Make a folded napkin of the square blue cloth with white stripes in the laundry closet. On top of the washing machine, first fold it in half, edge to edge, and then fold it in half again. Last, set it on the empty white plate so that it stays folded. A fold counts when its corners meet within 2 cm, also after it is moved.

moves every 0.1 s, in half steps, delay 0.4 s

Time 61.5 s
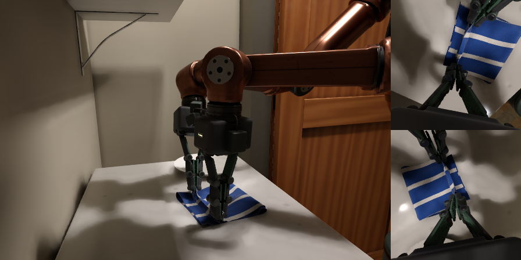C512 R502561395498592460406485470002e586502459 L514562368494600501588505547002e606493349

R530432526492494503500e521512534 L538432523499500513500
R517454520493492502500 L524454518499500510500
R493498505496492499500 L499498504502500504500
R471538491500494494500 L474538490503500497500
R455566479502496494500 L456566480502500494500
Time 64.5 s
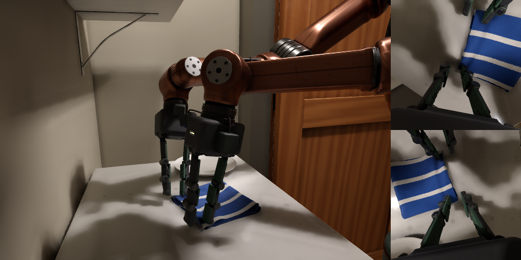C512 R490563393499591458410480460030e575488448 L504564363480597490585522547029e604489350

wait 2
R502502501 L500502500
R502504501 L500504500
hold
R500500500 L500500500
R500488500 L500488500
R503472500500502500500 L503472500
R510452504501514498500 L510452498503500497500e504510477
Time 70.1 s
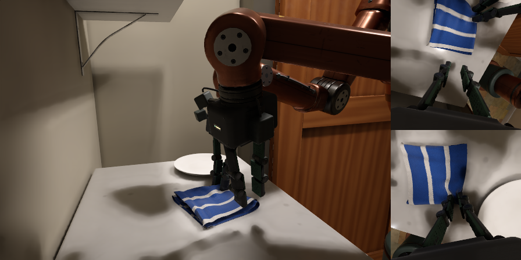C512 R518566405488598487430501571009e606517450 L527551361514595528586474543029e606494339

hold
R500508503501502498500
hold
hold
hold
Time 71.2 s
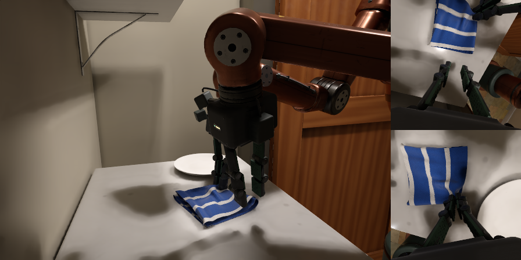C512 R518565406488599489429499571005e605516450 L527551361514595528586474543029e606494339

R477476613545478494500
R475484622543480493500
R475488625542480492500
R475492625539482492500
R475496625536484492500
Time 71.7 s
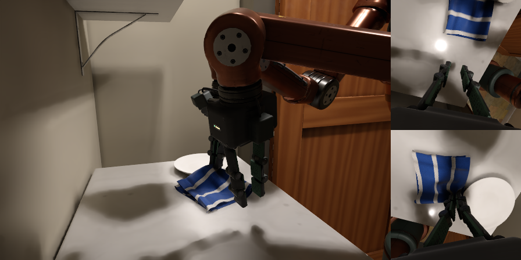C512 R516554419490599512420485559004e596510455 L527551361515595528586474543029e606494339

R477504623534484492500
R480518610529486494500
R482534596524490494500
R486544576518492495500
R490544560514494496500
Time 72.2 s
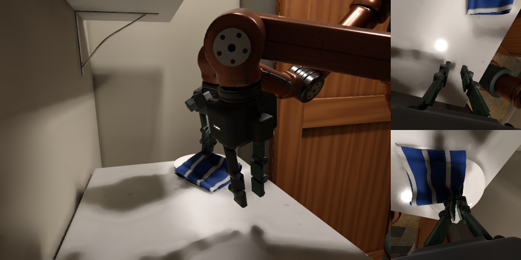C512 R511552442493593536413476543004e590506465 L527551361515595528586474543029e606494339

R493532539
R497518521
hold
hold
hold
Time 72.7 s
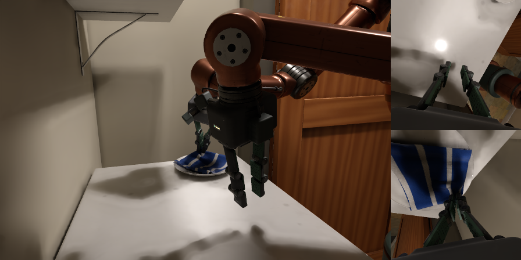C512 R508558459494587549409475534004e590504470 L527551361515595528586474543029e606494339

hold
R500492500500500500525
R501478498
R501448493
R504424480498500499500
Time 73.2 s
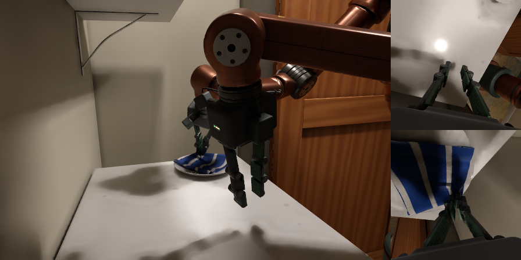C512 R508560461493587550409474533004e590505471 L527551361515595528586474543029e606494339

R511428443493500499500
R516450403487500497500
R523476368479500497500e485492447
R524490351473500495500e488494441
R527496345467500495500e492496440
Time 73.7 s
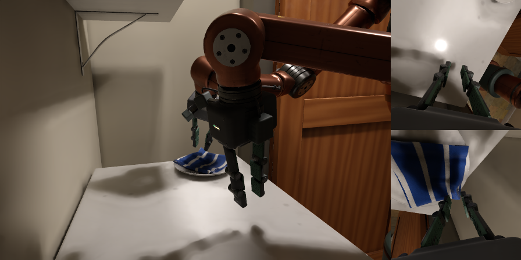C512 R508551458493587549409475533029e589503471 L527551361515595528586474543029e606494339

R526498347466500494500
R524498358467500495500
R522500375470500495500
R517500414
hold
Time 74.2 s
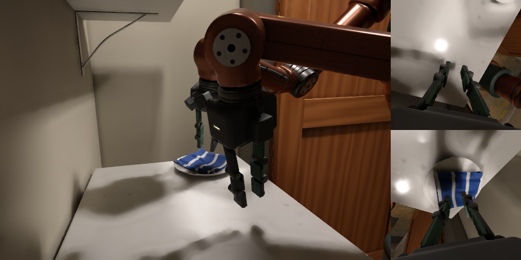C512 R512548431496594533409483537030e587503459 L527551361515595528586474543029e606494339

hold
R501500496497500500500
hold
hold
R500494500 L500494500
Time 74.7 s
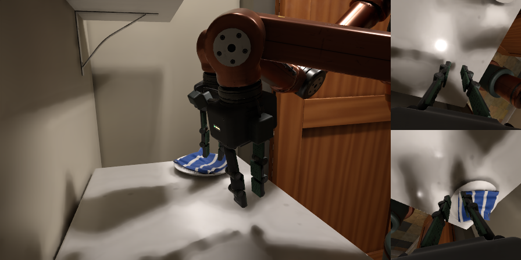C512 R515548415498598521408490538029e587503452 L527551361515595528586474543029e606494339

R500480500e501482498 L500480500e500480521
R500462500e500464497 L500462500e498458538
R500444500e500446497 L502444501e497440548
R502436501e500440497 L502436501e497430548
R502440501e501440498 L502440501e497428546
R500452500e503448497 L500454500e496432541
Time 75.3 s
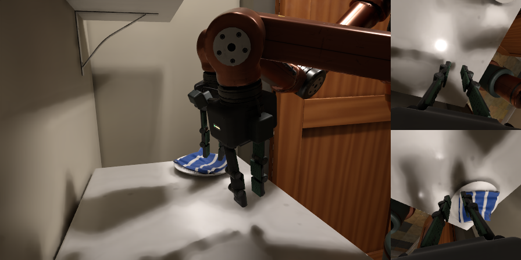C512 R515547415498598520408490539030e587501452 L527550360514595528586474543029e606492341

Re501466498 L502474501e497452534
hold
hold
hold
hold
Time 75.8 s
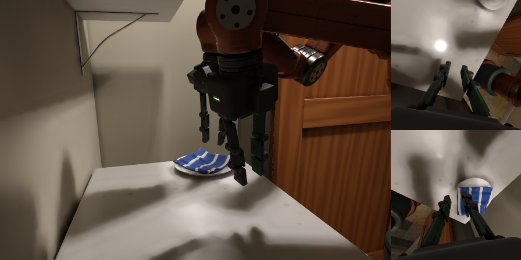C512 R515536415498598520408490539030e588491451 L527539360514595528586474543029e606479350

R505506510499514502500
R508516518497526503500
R512528529499540504500
R513532533498546506500
R515534537499552507500
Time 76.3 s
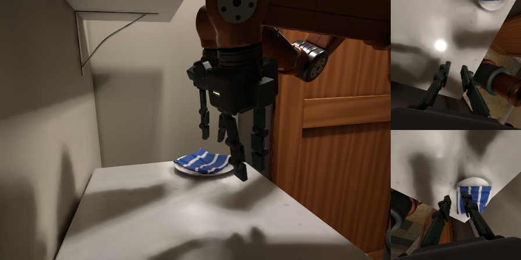C512 R515535415498598520408490539029e588490451 L527538361515595528586474543029e606478351

R515534537499554507500
R515532537500554506500
R514532539500554506500
R514530539500554506500
R514528539502552504500
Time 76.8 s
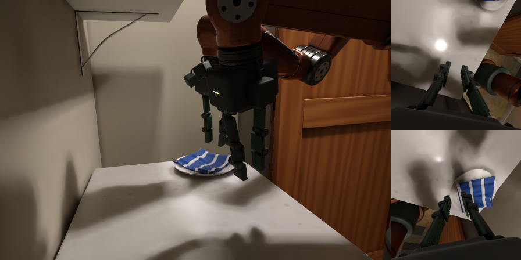C512 R517540421500598519423488562029e593495452 L527538361515595528586474543029e606478351

R514524539500552503500
R514522539502554501500
R515520537502554501500
R512516537503554503500
R514516539503554503500
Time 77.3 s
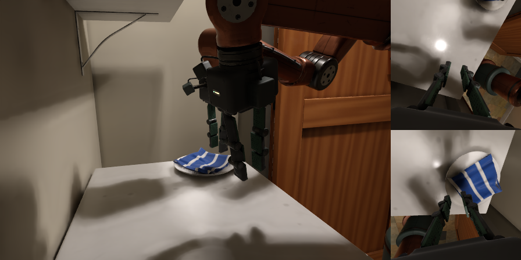C512 R520547428503598518450486585029e597498452 L527538361515595528586474543029e606478351

R514516539504554501500
R514514539503554500500
R514514536503552500500
R512512537503552500500
R512512537504554501500
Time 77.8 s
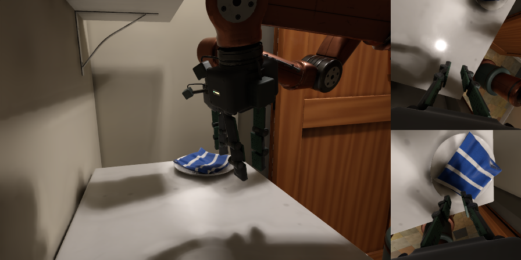C512 R522550435508598517484485597029e600500452 L527538361515595528586474543029e606478351

R512510537506554500500
R512510537506554500500
R512508535506550500500
R512506532506548500500
R510504528504542501500
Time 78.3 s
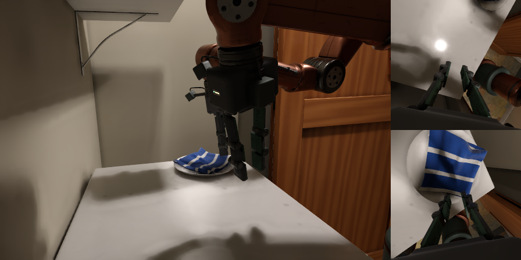C512 R525553443514598515519483597029e601501451 L527538361515595528586474543029e606478351

R509502524503536500500
R507500517
R504500511501512498500
hold
hold
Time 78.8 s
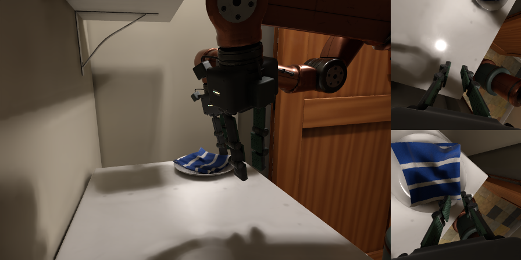C512 R527554449519597512549480585029e602501450 L527538361515595528586474543029e606478351

R500498500
hold
hold
hold
R500518503504502493504
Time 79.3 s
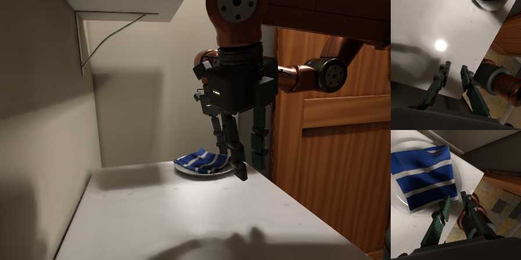C512 R527555451520597511555479581030e602501450 L527538361515595528586474543029e606478351

R500534506505502486500
R500546506505502486500
R499544504
R502532501
hold
R501506498
hold
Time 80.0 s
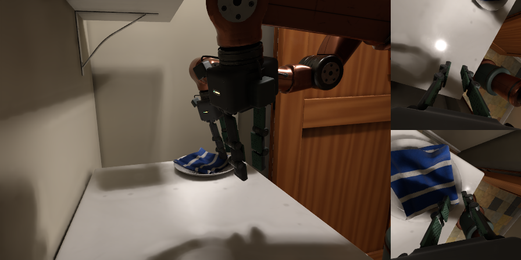C512 R527560451527595513554474580033e598498450 L527538361515595528586474543029e606478351

hold
hold
R503500500
R503498500
hold
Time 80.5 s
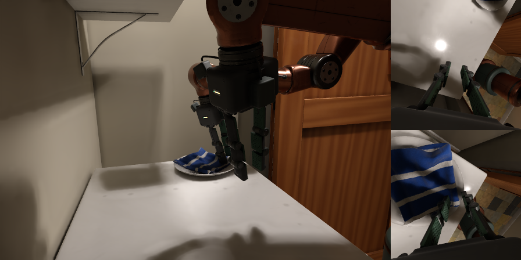C512 R527562451527595513554474580033e597498450 L527538361515595528586474543029e606478351

hold
hold
R500498500
hold
R500498500
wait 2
R500498500500500500480
hold
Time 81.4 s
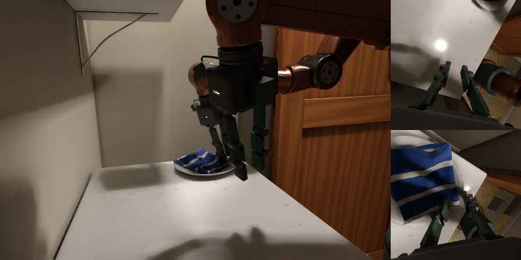C512 R527562451527595513554474580034e598498450 L527538361515595528586474543029e606478351

hold
hold
hold
R503500500500500500497
hold
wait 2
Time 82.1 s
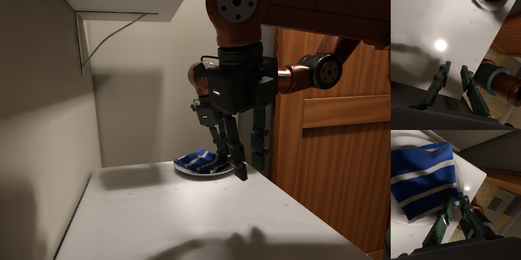C512 R527562451527595513554474580014e597498450 L527538361515595528586474543029e606478351

R500498500
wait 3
R500500500500500500494
R500500500500500500494
R500500500500500500495
R500500500500500500495
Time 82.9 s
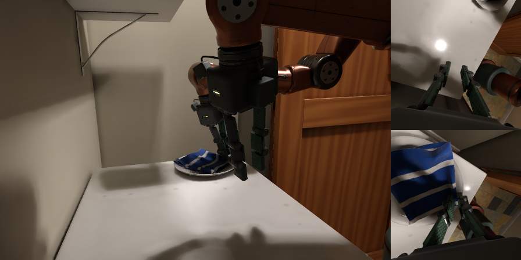C512 R527562451527595513554474580011e598498450 L527538361515595528586474543029e606478351

hold
hold
hold
hold
hold
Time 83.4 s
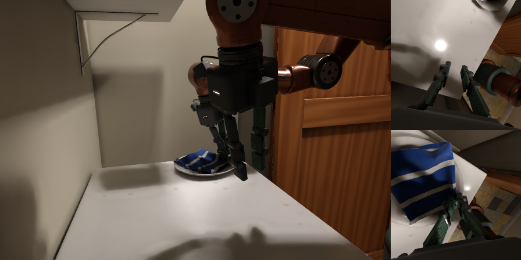C512 R527562451527595513554474580008e597498450 L527538361515595528586474543029e606478351

Re500500516
Re497500537
Re493500560
Re491496574
Re487490579
Re485484580
Re481478579
Re478474579
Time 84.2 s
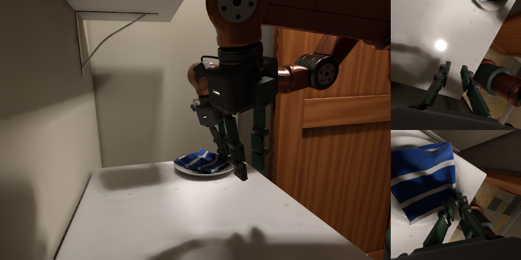C512 R527562451527595514554473580008e597498457 L527538361515595528586474543029e606478351

Re474466578
Re471460576
Re468452573
Re465448567
Re462442565
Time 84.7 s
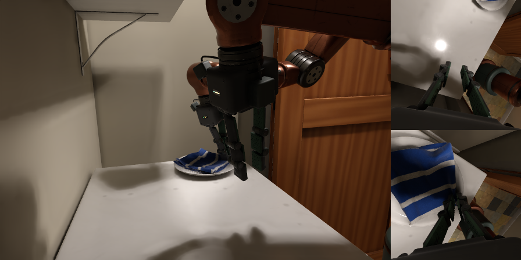C512 R527562451527595514554473580008e593494472 L527538361515595528586474543029e606478351

Re460436558
R500500500500500500500
hold
hold
hold
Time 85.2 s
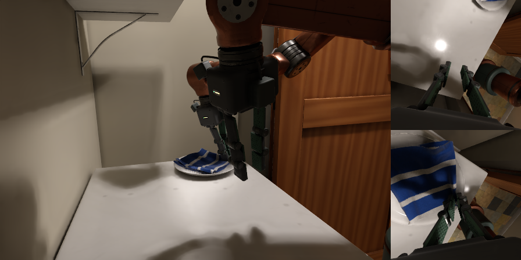C512 R527561451527595514554473580008e588487482 L527538360514595528586474543029e606478351

hold
hold
Re505508491
Re514522475
Re523534459
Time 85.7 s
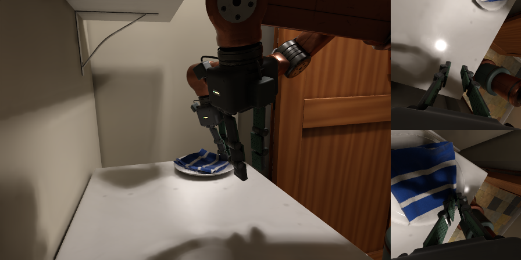C512 R527562450527595513554473580008e589487481 L527538361515595528586474543029e606478351

Re528540444
Re529538437
Re527536433
Re522528442
hold
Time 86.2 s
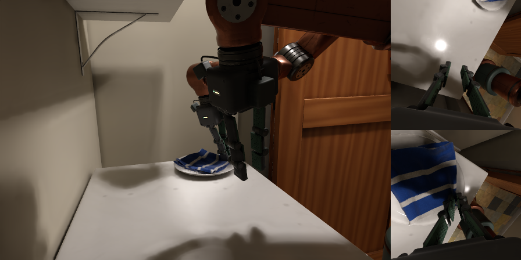C512 R527562450527595513554474580008e591491477 L527538361515595528586474543029e606478351

hold
hold
hold
hold
R501492498499500504520
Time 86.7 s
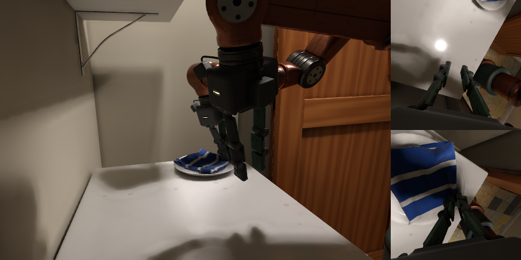C512 R527562450527595513554474580008e595496467 L527538361515595528586474543029e606478351

R503484500499498510500
R503470500501496520500
R503458500500496530500
R507444495501494538500
R512434489501494544500
R525428469500494545500
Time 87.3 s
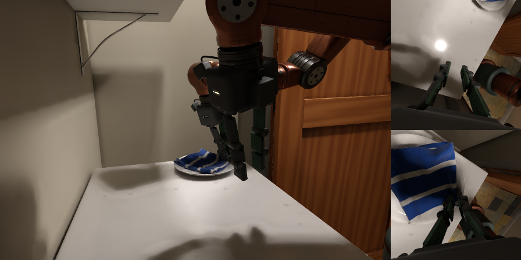C512 R527561450524596513554475580016e597498469 L527538361515595528586474543029e605478351

R536428449500496543500
R543436436498498536500
R541448438499500528500
R530466454
hold
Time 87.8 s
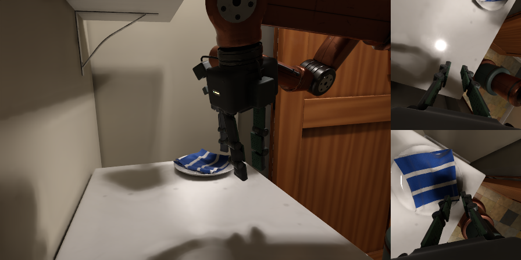C512 R529550448498599515556489582029e611505475 L527538361515595528586474543029e605478351

R505494491500500503500
R501498496
hold
hold
hold
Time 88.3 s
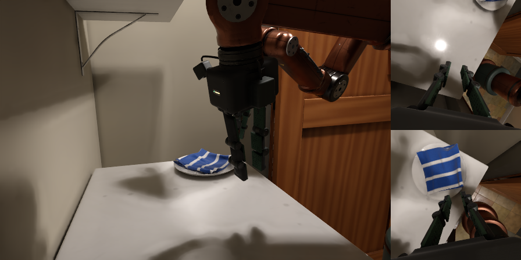C512 R535542439483597514557498582029e618509473 L527538361515595528586474543029e605478351

hold
hold
hold
hold
hold
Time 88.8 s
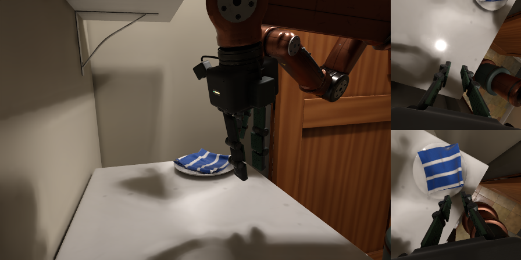C512 R535542439482597514556498583029e618509473 L527538361515595528586474543029e606478351

hold
hold
hold
hold
hold
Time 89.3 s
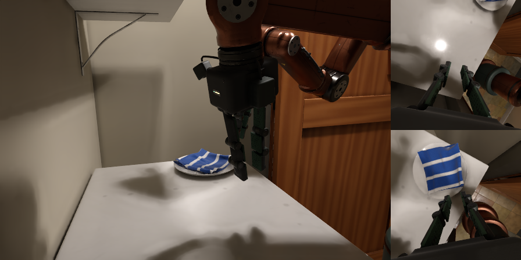C512 R535542439482597514556498583029e618509473 L527538361515595528586474543029e606478351

done
